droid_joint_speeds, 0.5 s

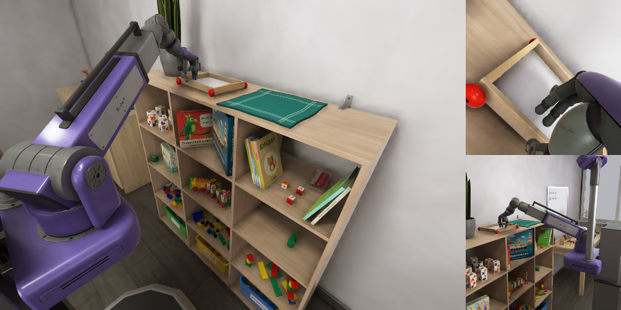R joints -33 115 117 -26 -82 26, 629 292 646, 7 -12 -99, 100 2 7, 28, tips 15 28 122, 24 75 123, 7 67 123, -9 31 78, -18 32 69. Torso joints 710. Camera 33 -503 865, 63 56 -54, 67 -74 3

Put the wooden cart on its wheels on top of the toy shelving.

[-0.03, 0.28, -0.071, -0.01, -0.27, -0.10, 0.74, 0.000, 0.000, 0.000, 0.000, -0.006, 0.000, 0.000, 0.000, 0.000, 0.000, 0.000, 0.000, 0.000, -0.001, 0.002, 0.000]
